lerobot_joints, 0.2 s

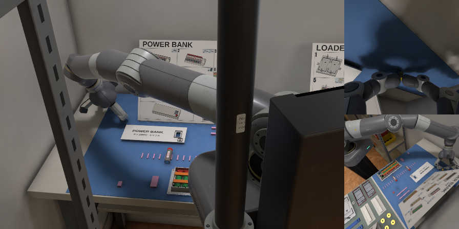R joints -39 84 -28 33 -24 82 -6, 760 277 14, 19 -44 -88, 95 31 5, 1, tips 0 -14 158, 30 120 161, 0 11 160, -30 120 161. Torso joints 818. Base. Camera -499 339 860, 80 -17 -57, -24 -97 -5
{"j1.pos": -39.4, "j2.pos": 84.3, "j3.pos": -27.8, "j4.pos": 33.4, "j5.pos": -23.5, "j6.pos": 82.0, "j7.pos": -5.7, "grip.pos": 1, "thumb_x.pos": 0.0, "thumb_y.pos": -13.9, "thumb_z.pos": 157.5, "index_x.pos": 30.3, "index_y.pos": 119.7, "index_z.pos": 161.1, "middle_x.pos": 0.0, "middle_y.pos": 10.6, "middle_z.pos": 159.6, "ring_x.pos": -30.3, "ring_y.pos": 119.6, "ring_z.pos": 161.3, "t1.pos": 818.1, "forward.pos": 0.0, "left.pos": 0.0, "turn_left.pos": 0.0}

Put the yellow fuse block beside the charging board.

{"j1.pos": -39.5, "j2.pos": 83.9, "j3.pos": -27.8, "j4.pos": 33.8, "j5.pos": -23.5, "j6.pos": 82.0, "j7.pos": -5.8, "grip.pos": 0, "thumb_x.pos": 0.0, "thumb_y.pos": -13.4, "thumb_z.pos": 157.0, "index_x.pos": 30.3, "index_y.pos": 118.6, "index_z.pos": 162.2, "middle_x.pos": 0.0, "middle_y.pos": 9.8, "middle_z.pos": 159.1, "ring_x.pos": -30.3, "ring_y.pos": 118.8, "ring_z.pos": 161.1, "t1.pos": 818.2, "forward.pos": -0.1, "left.pos": 0.0, "turn_left.pos": 0.0}
